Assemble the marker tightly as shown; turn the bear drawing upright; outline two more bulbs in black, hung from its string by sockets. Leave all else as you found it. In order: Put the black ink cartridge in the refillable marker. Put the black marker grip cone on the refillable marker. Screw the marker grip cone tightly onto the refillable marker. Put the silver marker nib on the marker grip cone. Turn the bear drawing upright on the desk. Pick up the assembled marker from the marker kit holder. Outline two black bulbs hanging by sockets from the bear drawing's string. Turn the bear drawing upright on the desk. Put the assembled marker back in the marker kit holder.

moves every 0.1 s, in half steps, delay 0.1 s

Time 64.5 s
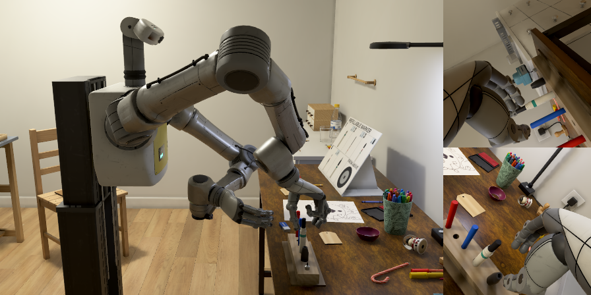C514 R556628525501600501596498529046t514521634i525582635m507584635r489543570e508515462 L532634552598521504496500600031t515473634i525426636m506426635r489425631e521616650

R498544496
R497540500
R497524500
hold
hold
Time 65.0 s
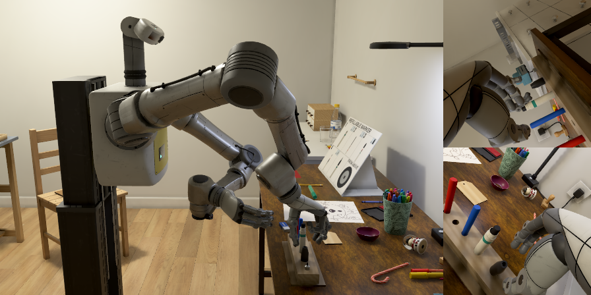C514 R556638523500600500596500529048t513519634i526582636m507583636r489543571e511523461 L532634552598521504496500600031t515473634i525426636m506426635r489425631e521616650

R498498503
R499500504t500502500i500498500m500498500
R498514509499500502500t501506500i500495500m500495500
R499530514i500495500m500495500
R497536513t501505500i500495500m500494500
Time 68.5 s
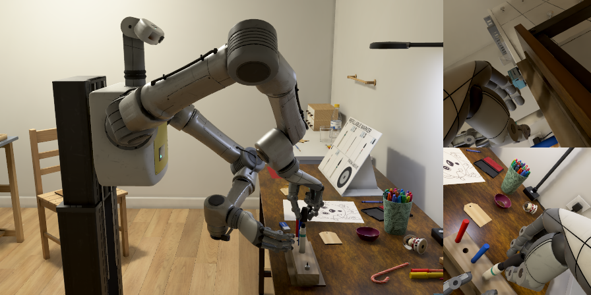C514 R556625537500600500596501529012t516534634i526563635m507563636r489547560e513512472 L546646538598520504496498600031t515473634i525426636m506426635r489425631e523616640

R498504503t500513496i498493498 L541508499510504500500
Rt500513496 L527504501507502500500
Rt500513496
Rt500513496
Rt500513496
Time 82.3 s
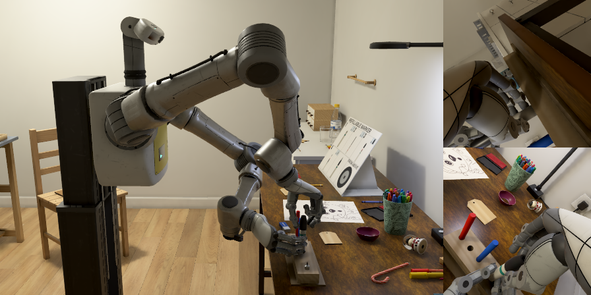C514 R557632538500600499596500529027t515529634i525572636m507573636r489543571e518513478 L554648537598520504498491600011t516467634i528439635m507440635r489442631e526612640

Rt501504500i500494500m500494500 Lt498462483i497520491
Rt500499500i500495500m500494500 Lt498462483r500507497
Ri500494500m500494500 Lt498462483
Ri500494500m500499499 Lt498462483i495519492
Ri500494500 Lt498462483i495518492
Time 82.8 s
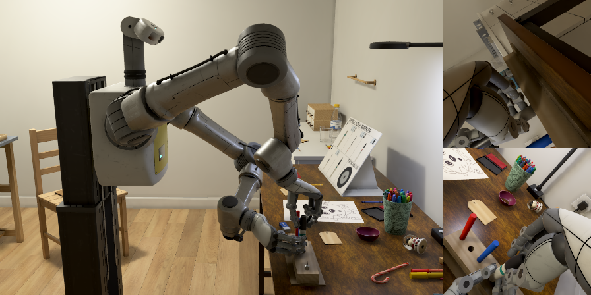C514 R556632538500600499596500529017t515531635i525563636m507564636r489543571e518513478 L554648537598520504498491600011t516467634i527439635m506440635r489442631e526612640

R498498503500510500500t500502500i500497500m500498499 Lt498462483i496519492
R497500500500528500500t501508498i499497498m500495498 Lt498462483i497520491
R497500500500548500500t501511498i499496498m500494499r500500497 Lt498462483
R499500502500568500500t501512497i499496498m499494498e528520536 Lt498462483i495519492
R499498504500580500500t501512497i499495498m499493497r500500497 Lt498462483
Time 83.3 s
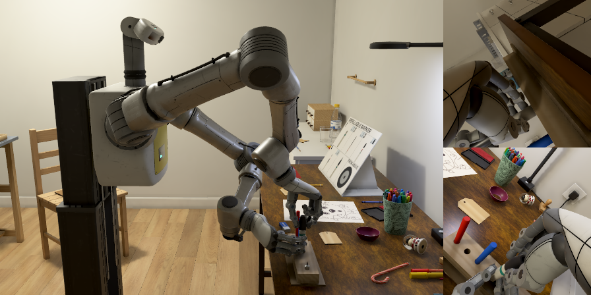C514 R556632538500600500599500511014t515532634i526560636m507563635r489543570e520515480 L554648537598520504498490600011t516467634i527439636m506440635r489442631e526612640

R498498503499584502500t501513497i499494498m499492497r500500497 Lt498462483
R498500503497584500500t501514496i499493497m500491496r500500497 Lt498462483
R498500503497584500500t501514496r500500497e531526559 Lt498462483
R498498503498584499500t501514496r500501497 Lt498462483
R498498503500586500500t501514496i498494498r500501497 Lt498462483i493519491
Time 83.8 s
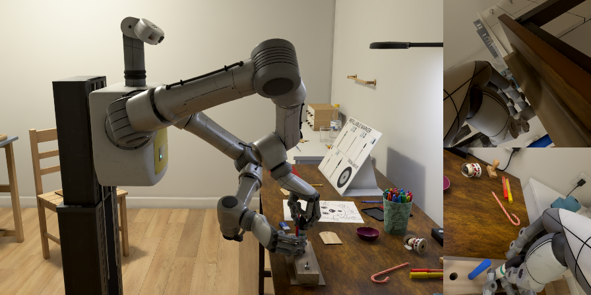C514 R556632538500600500582500443012t516533634i526559635m507563636r489544565e527521492 L554648537598520504498491600011t516467634i528439636m506440635r489442631e526612640

R499498502500586500500t501514496r500501497 Lt498462483
R499500502499586502500t501514496r500501498 Lt498462483i495520491
R499500502499584502500t501514496r500501498e516534525 Lt498462483i498522490
R499500502500584500500t501514496r500501499 Lt498462483
R499498502500584500500t501514496r500501499 Lt498462483i495520491m500509496
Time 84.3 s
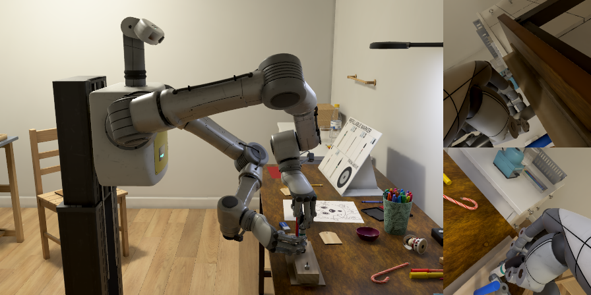C514 R556632538499600500520500402012t516533634i526560635m507563636r489545561e532529500 L554648537598520504498490600011t516467634i527439636m506440635r489443631e526612640

R496500502500584500500t501513496 Lt499460482i491515493m500507497
R499500502500584500500t501513496 Lt499459482r500505498
R498500499500584500500t501513496 Lt499459482i494518492
R498500499503582500500t501514496 Lt499460482i496519491
R497498500503582500500t501514496 Lt499460482
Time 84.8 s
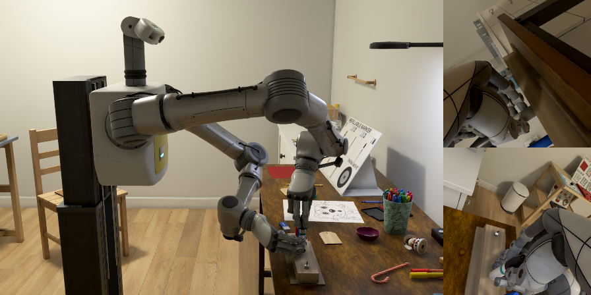C514 R556632538500600500448499415012t516533634i526560635m507563636r489546560e534538499 L555649537598520504498491600012t515468634i525439635m506441635r489443631e526612640

R497498500500584500500t501514496e496528472 Lt499460482
R497500500500584500500t501514496 Lt499460482
R499498502501584498500t501514496 Lt499460482
R497498500503584500500t501514496 Lt499460482
R497498500503584500500t501514496 Lt499460482
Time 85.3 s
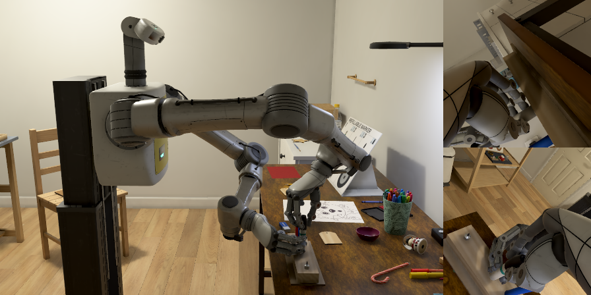C514 R556632538500600500404500473012t516533634i526560635m507563636r489546560e533545491 L555648537598520504498491600011t515468634i528440635m506441635r489443631e526612640

R497500500502582501500t501514496 Lt499460482
R499498502500582500500t501514496m499490496e475506443 Lt499460482
R499498502501584498500t501514496 Lt499460482i493519491
R498498503501584498500t501514496 Lt499460482r500506497
R497498500501584498500t501514496 Lt500460482
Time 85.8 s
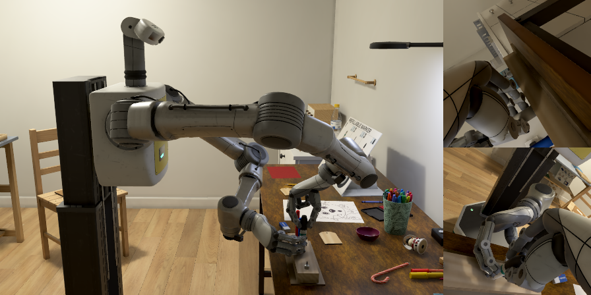C514 R556632538500600499411500546012t516533634i526560635m507562636r489546560e527547475 L555649537598520504498491600011t515468634i526440635m506441635r489443631e526612640

R497500500501584498500t501514496 Lt499460482
R497498500501584498500t501514496 Lt499461482i502520491
R497498500503584500500t501514496 Lt499461482
R497500500501584498500t501514496 Lt499461482
R497500500501584498500t501514496 Lt499460482i498519491
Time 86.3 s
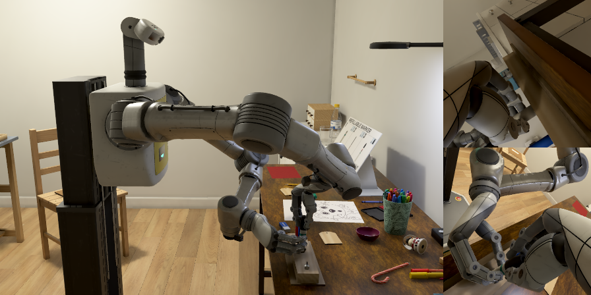C514 R556632538500600499467501594012t516533634i526560635m507562636r489546560e516545459 L555648537598520504498490600011t516468634i524440635m506441635r489443631e526612640

R498498503501582498500t500514496 Lt498460482
R498498503500582497500t500514496 Lt498460483
R498500503500582497500t500514496 Lt498461483
R496498505500574497500t500514496 Lt498461483
R498498503500556500500t500514496 Lt498460482
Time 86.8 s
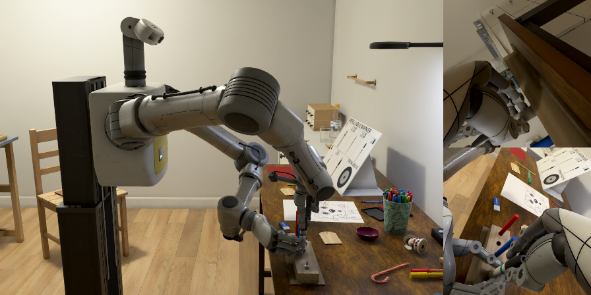C514 R556632538500600500539500592012t516533634i526559635m507562636r489546560e511531457 L555648537598520504498491600011t516468634i526440635m506441635r489442631e526612640

R499498502498542499500t500514496 Lt498460482
R498498503498536499500t500514496m500491495e519452557 Lt498460482
R498496503498540499500t500514496e511476531 Lt498460483
R498498503498556499500t500514496e510492520 Lt498461483
R498500499498572499500t500515496i499495498m499491496e516502522 Lt498461483r500506497
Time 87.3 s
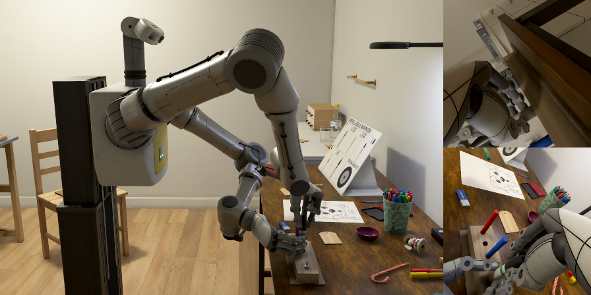C514 R557632539500600501574500567012t516532634i526559635m507562635r489546560e514515470 L555648537598520504498491600011t516468634i526440635m506441635r489443631e526612640

R497500500498580499500t500515496e521518519 Lt498460482
R496498502496580499500t500515496e524536511 Lt499460482
R493500502496570499500t500515496i498495498e524546505 Lt499460482
R495498504497552500500t500514496e520546503 Lt498460482
R496498505498528499500t500514496 Lt498460482
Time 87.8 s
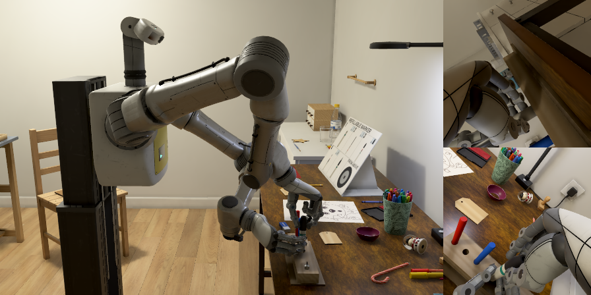C514 R557632538500600500600500508012t516533634i526559635m507562635r489546560e518521473 L554648537598520504498491600011t516468634i526440635m506441635r488442631e526612640

R498498503498510499500t500514496 Lt498460482
Rt500514496 Lt498460482
Rt500514496 Lt498460482r500506497
R498498503t500514496 Lt498460482
Rt500514496 Lt498460482
R498498503t500514496 Lt498460482r501505498
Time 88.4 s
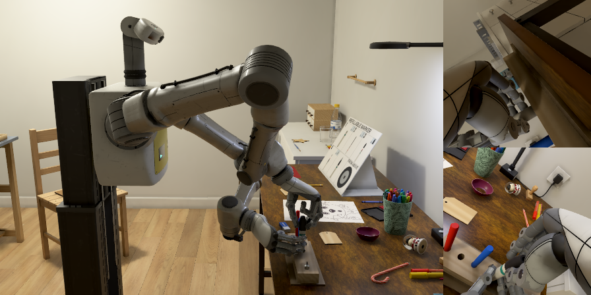C514 R556632538500600500600500495012t516532634i525560635m507562635r489546560e520524473 L554648537598520504498490600011t516468634i526440635m506441635r488442630e526612640

R499498504t500514496 Lt498460482
Rt500514496 Lt498460482
R498498503t500514496 Lt498460482
Rt500514496 Lt499460482
Rt500514496 Lt499460482
Rt500507498i499497499m500495498 Lt499460482i495519491
R498496503t500501500i500499500m500499500e499510492 Lt499460482
Rt500499500i500501500m500501500e498518486 Lt499460482
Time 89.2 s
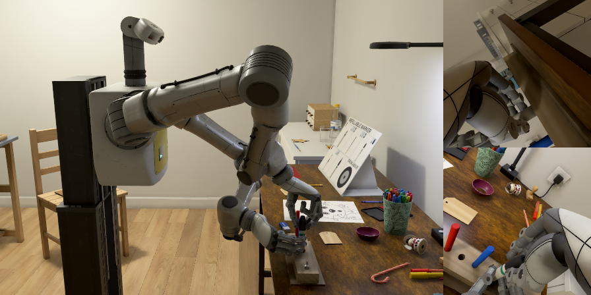C514 R556632539500600500600500495013t515532634i525560635m507562636r489546560e520524473 L554648537598520504498491600011t516468634i524440635m506441635r489442630e526612640

R499498502 Lt498460482m500509496
R497500500500488500500t500499500i500501500m500501500e490528470 Lt498461482
R498500503500466500500i500501500m500501500e479534451 Lt498461482
R497498500500438500500t499496500i500506500m500505500r500500501 Lt498461482
R496498502501410498500t499494500i500512500m500511499r500498505 Lt498461482
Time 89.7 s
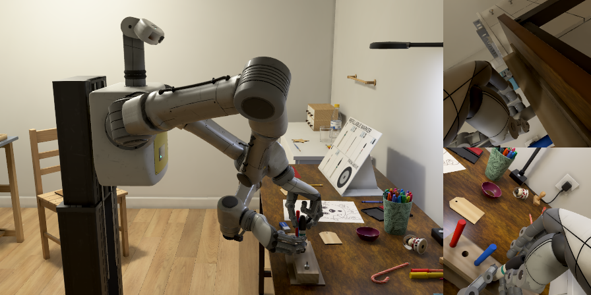C514 R556632539499600499599501511017t515530634i526562635m507565636r489546560e518530467 L554648537598520504498490600011t516467634i522439635m507441635r489442630e526612640

R494498501503396500500t499496500m500508499r500499506e460488460 Lt498461482
R496498502503390500500t500499500i500506500r500499506 Lt498461482
R496496502502390501500t500502500r500499506 Lt498461482
R496496502502390501500t500503500m500499500 Lt498461482
R496496499502390501500r500499503e527484541 Lt498461482
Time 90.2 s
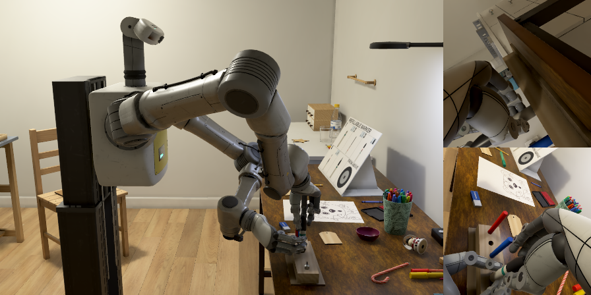C514 R556632539501600499552500585031t515526634i526573635m507574635r489544569e511526459 L555649537598520504498490600011t516467634i522439635m507440635r489442631e526612640

R496496499502390501500 Lt497461482
R494498498499390502500e543530543 Lt497461482
R496498499499390502500e544558534 Lt497461482
R496500495498390503500 Lt497461482
R496500495498390503500 Lt497461482m499509495
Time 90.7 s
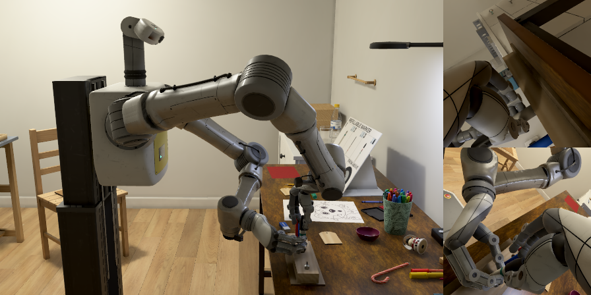C514 R555632539502600501459500591029t515528635i526573635m507573635r489543571e518529468 L555648537598520504498490600011t516467634i522439635m507440635r489442631e526612640

R497498500499390502500 Lt497461482
R497498500497390500500 Lt497461482
R498498499497390500500 Lt497461482
R498498499496390499500 Lt497461483
R500498500496390499500 Lt497461483i499519492
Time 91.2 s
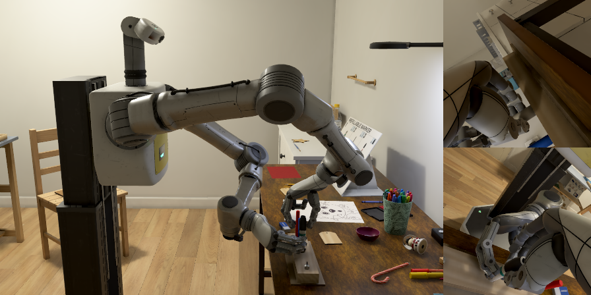C514 R555632538501600502402500518029t515528635i526573635m507573635r489543571e529534486 L554649537598520504498490600011t516467634i522439635m506440635r489442631e526612640

R500498500496390499500 Lt496461483
R502496501494390501500e514480581 Lt496461482
R500496500496390499500 Lt496461482
R502496501496390499500 Lt496461482
R502498501497390500500e497464550 Lt496461482i499520491
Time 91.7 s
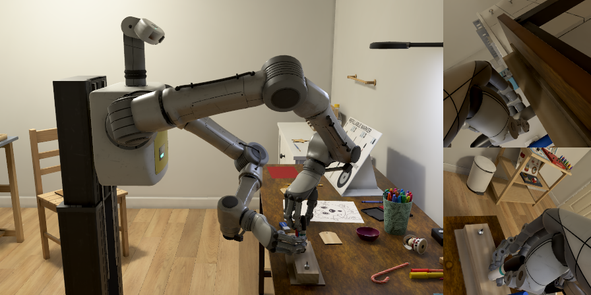C514 R555632537500600502430501429029t515528635i526573635m507573635r489543571e533530504 L554648537598520504498490600011t516467634i523439635m506440635r489442631e526612640

R503496500498390499500 Lt496461482
R502496501498390499500 Lt496461482i498519491
R502496501498390499500 Lt496461482i496518492
R502496504498390499500e483454512 Lt496461482
R502496504500390497500 Lt496462482i498519491
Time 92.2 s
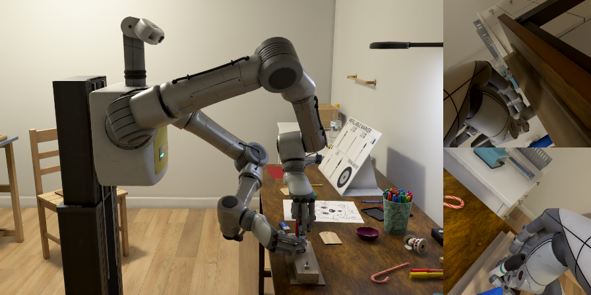C514 R556632537499600501519501402029t515528635i526573635m507573635r489543571e531520510 L554648537598520504498490600011t516467634i524439635m506440635r489442631e526612640

R499496504500390497500 Lt496462482
R498496503500390497500 Lt495462483i497519492
R498496503498390499500e481484435 Lt496461483i494517493
R498496503498390499500 Lt496461483
R496498502501390498500e475500401 Lt496462483i496519492
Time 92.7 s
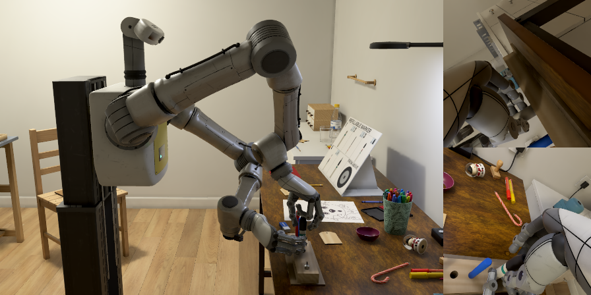C514 R557632539499600499592501460029t515528635i526573635m507573635r489543571e526510504 L554648537598520504498491600011t516467634i525438636m506440635r489441631e526612640

R496496502501400498500e473512391 Lt495462483i497520491m500511495
R496498502501418498500e472528388 Lt495462483
R497498500501446498500e478528420 Lt495462483i499521491m499510495
R498498499503474500500 Lt495462483i501521490
Lt495462483i498519491
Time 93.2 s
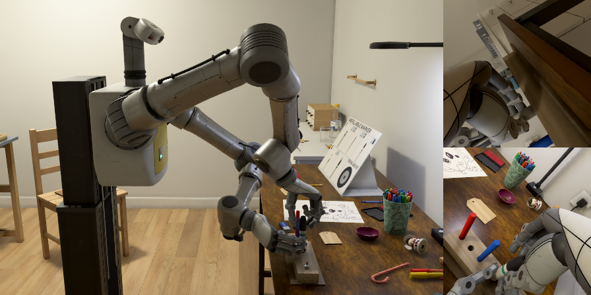C514 R556632539500600499596501529029t515528635i526573635m507573635r489543571e520513481 L555648537598520504498490600011t516467634i528439635m507440635r489441631e526612640

Lt495461483i492515494
R498498503 Lt496461483
Rt501504500i500496500m500497500 Lt496461482i496518492
R496498499t501506500i500495500m500496500 Lt496462482
Ri500495500m500496500 Lt496462483
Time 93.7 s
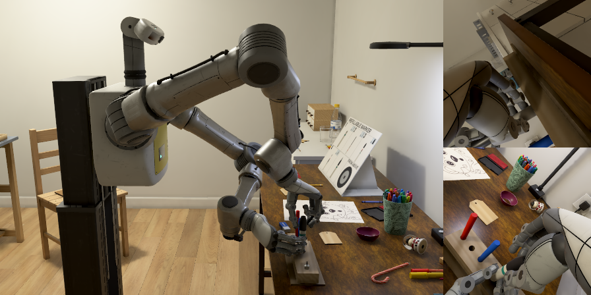C514 R556632539500600500596500530025t515530635i526571636m507571635r489543571e519514479 L554648537598520504498490600011t516467634i528439636m506440635r489441631e526612640

R496498499t501505500i500495500m500496500 Lt496461482
Rt500503500i500495500m500496500 Lt496461482
Rt500500499i500495500m500495500 Lt496461483
Ri500494500m500501500 Lt496461483
Ri500494500 Lt496461483
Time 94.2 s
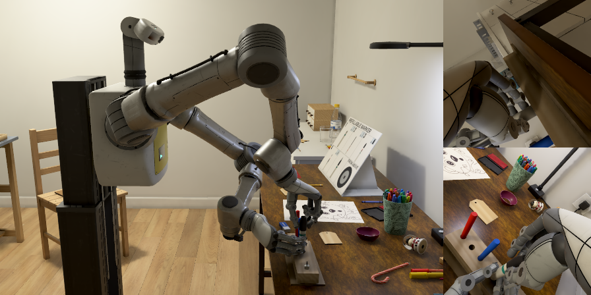C514 R556632538500600500596500530016t516533635i526563636m507567636r489543571e518514479 L554648537598520504498491600011t516467634i528439635m506440635r489441631e526612640

R499500502500510500500i500494500 Lt496461483
R499500502500528500500i500497500m500499500 Lt496461483
R499498502500550500500t500505499i499497498m500496499 Lt496461482
R499498502498568499500t501510498i498496498m500494498r500500497 Lt496461482i493519491
R499500502498580499500t501512497i498495497m500494497e534524551 Lt496461482
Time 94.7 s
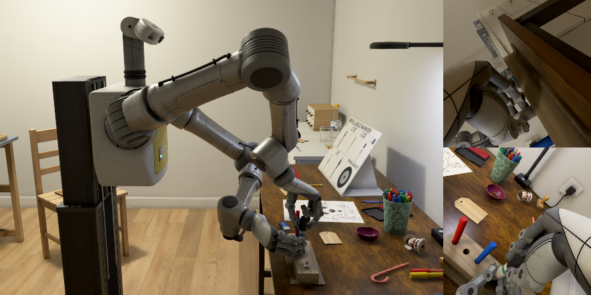C514 R556632538500600500600500505012t516534634i526558635m507567635r489543571e520516480 L554648537598520504498490600011t516467634i528439635m506440635r489441631e526612640

R498500503498584499500t501512497i499494498m499493498r500500497 Lt496462482
R499498502497584500500t501513496i499493497m499492497r500500497 Lt496462483i500520491
R497498500499584502500t501514496r500500497 Lt496462483
R497500500499584502500t501514495m500491496r500500497e525528549 Lt496462483
R497500500500584500500t500514495m500490496r500501497 Lt496461483i491517493
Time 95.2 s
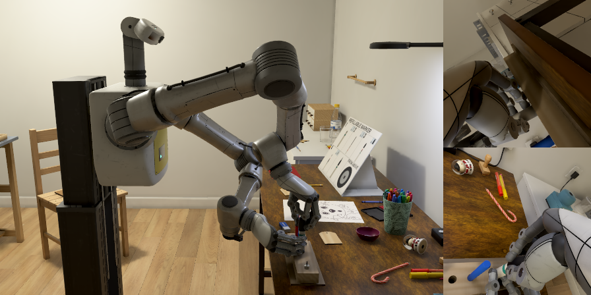C514 R556632538500600500577501436008t516537633i525556634m506567635r489543565e528522492 L554648536598520504498491600011t516468634i532441635m506440635r489441631e526612640

R498498503498582499500t500514496r500501497 Lt496461482i490516493m500509496
R499498502499582502500t500514496r500501497 Lt497461482i492518492
R500500500499584502500t500514496r500501498 Lt497461482i496519491
R500500500500584500500t500514495m500489495 Lt496462483
R499500502500582500500t500514495r500502499 Lt497461483
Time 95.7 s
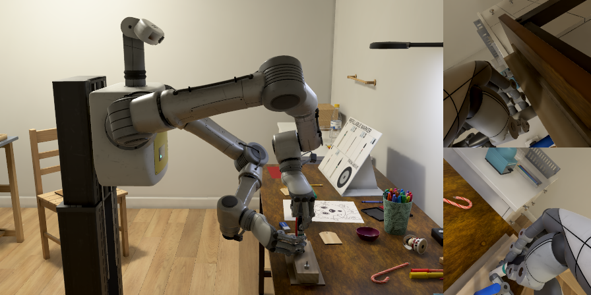C514 R556632538500600500512500401008t516538634i526556634m507567636r489545561e532530500 L554648537598520504498491600011t516467634i529440635m507441635r489442631e526612640

R496500502500582500500t500514495m499488495e509536504 Lt497461482m499508496
R497500500502582501500t500513496 Lt497461482
R497498500502584501500t499513496i498494498 Lt497461482r500504498
R497500500500584500500t499513496 Lt497461483i493519491
R496500502500584500500t499513496 Lt497460482
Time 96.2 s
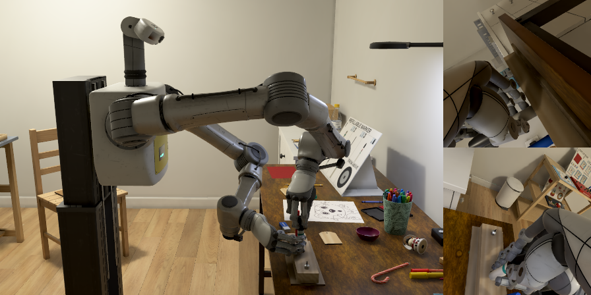C514 R556632538500600500441500419008t517538633i526557635m506568636r489547560e534539499 L554648537598520504498491600011t515468634i528440635m507441634r489443630e525612640

R496498502500584500500t499513496 Lt497460482m500507497r500503499
R496500502503582500500t499513495 Lt497460482
R499500502503582500500t499514495e490522460 Lt498460482
R499500502501584498500t499511497i499496499m500489496 Lt498460482m499506497
R499498502500584500500t499513496i499495498m500488495 Lt498460482
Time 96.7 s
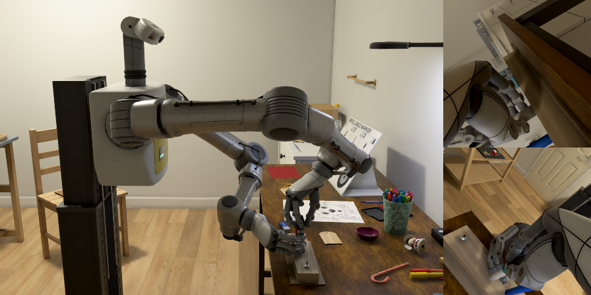C514 R556632538500600500402500480008t516538633i525556635m506567636r489547560e533546490 L554648537598520504498491600011t515468634i526440635m507441634r489444630e525612641

R496498502503584500500t499514495i499494498 Lt498460482
R496500502503584500500t499514495 Lt498460482
R496498502501584498500t498509497i499498499m500491496 Lt498460482m500507497
R499498502501584498500t498511497m499490496 Lt498460482
R500498503503584500500t498511496m499491496 Lt498460482
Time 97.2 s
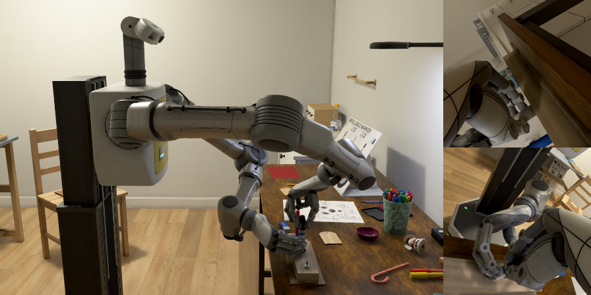C514 R555632538500600499415501553009t516536634i526556635m507566635r489547560e526548475 L555648537598520504498491600011t515468634i526440635m507441635r489443630e526612641

R499498502503584500500t498513496i499497499m499490496e461494440 Lt498460482i495520491m499507497
R498498503503582500500t499515495i499496499 Lt498460482
R498498503501582498500t499516495m500489495 Lt498459482
R499500502501584498500t498516495 Lt498460482m500510495
R499498502501584498500t498515495 Lt498460482
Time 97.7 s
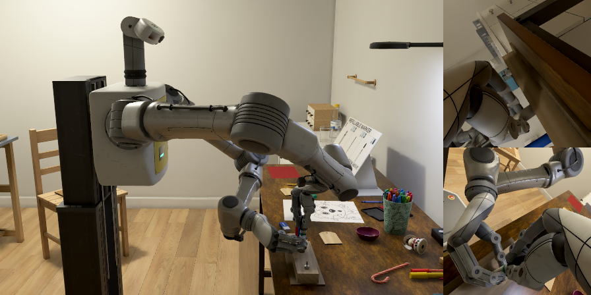C514 R555632538500600499473501596008t516537634i526555635m507566635r489547560e516545459 L555649537598520504498490600011t516468634i518440635m506441635r489443630e526612640

R499498502501584498500t498515495 Lt497460482
R499498502501584498500t498515495 Lt497460482
R499500504501584498500t498515495 Lt497460482
R499500504501574498500t498515495 Lt497460482i503520491m499511494
R500498503501560498500t498515495i499497499 Lt497460482
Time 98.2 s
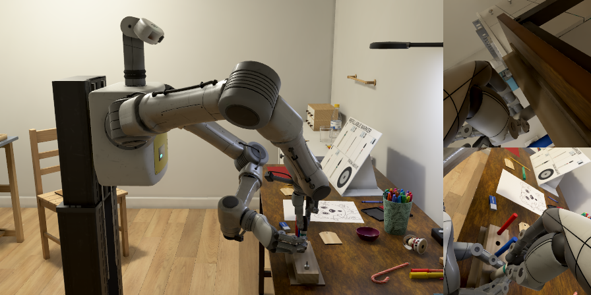C514 R555633539500600500546500589008t516537634i526555635m507566635r489547560e511531457 L555649537598520504498490599011t516468634i518440635m506441635r489442631e526611640

R499498502498548499500t498515495 Lt496461482
R500496503498544499500t498515495e515458549 Lt496461482
R500496503498552499500t497512496i499498499m499490495e509486524 Lt496461482
R500500497498568499500t497511497i499499500m500490496e513498523 Lt495460482
R500500497497580498500t497513496i499499499e521506526 Lt495460482i503521490
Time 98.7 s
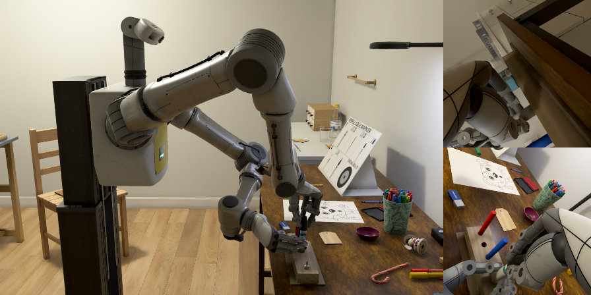C514 R556632539499600501581500558008t516537634i526555635m507567635r489547560e515516471 L555649537598520504498490599011t516467634i518440635m505441635r489442631e526612640

R500500500497584498500t497515495i499497499m500489495e525528517 Lt495461482
R497500500498576499500t497516495m499488495e524544505 Lt495461482i501520491
R497500500498560499500t497515495i500500501m498487494e522548501 Lt495461482i498517493
R497500500496538499500t497512496i501503501m498488495e516536502 Lt495461482i498516493
R497500500496518499500t496510497 Lt495461482i498517493
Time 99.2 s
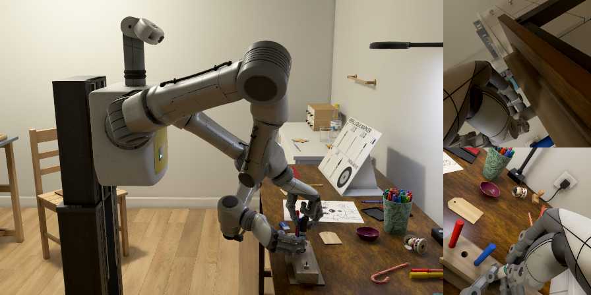C514 R556633539499600501600501499006t517538633i525553635m507567636r489547560e519522473 L554648537598520504498490600011t516467634i524440635m506440635r489440631e526612640

R498498499498506499500t496512496i501502500 Lt495461483
Rt497514495i500501500m499487494 Lt495461483i497516493
Rt497514495i499498499 Lt495462482i498517492
R500498500t498507498i500499500m500494498 Lt494462482
R501498498t500499500i501500500m500500501e499510489 Lt494462483i497516493
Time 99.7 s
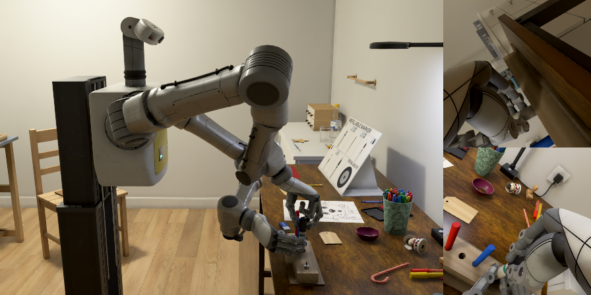C514 R556632539500600500600500494007t516537634i525555634m507567635r489547560e520524473 L554648537598520504498490600011t516467634i526439635m506440635r489440631e526612640

R502496497i500501500m500501500e497516485 Lt495462483
R504498495i500502500e496516482 Lt495462483r500507497
Rt500500499m500501499e497518485 Lt494462482m500512493
R503500500t500499500i500502500m500502500 Lt494462483
R502500501501484498500t499495500i500507500m500505500r500499501e489524471 Lt494462483m500513493
